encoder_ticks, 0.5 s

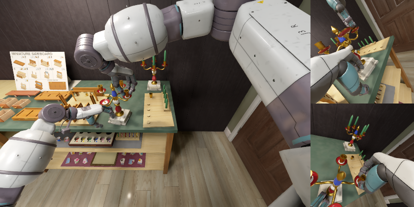R joints 141 26 -113 101 83 -102 138, 739 -103 227, 0 0 -100, 37 -93 0, 13, tips 21 41 152, 33 75 154, 8 75 154. L joints 65 29 -31 94 79 -65 -42, 770 41 42, 13 -34 -93, -30 88 -36, 61, tips 22 -17 153, 30 -99 155, 6 -99 154. Torso joints 418. Base. Head -24 40. Camera 217 -35 561, 71 -32 -64, -41 -91 0
3656,2342,762,3200,2995,888,3616,13,21,41,152,33,75,154,8,75,154,2791,2372,1693,3117,2951,1309,1575,61,22,-17,153,30,-99,155,6,-99,154,418,0,0,2048,1773,2498

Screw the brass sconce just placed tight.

3668,2368,755,3241,2940,947,3510,16,21,39,153,34,76,154,9,76,154,2798,2369,1678,3103,2939,1296,1584,58,22,-17,153,30,-99,155,6,-92,155,417,0,0,2048,1773,2498
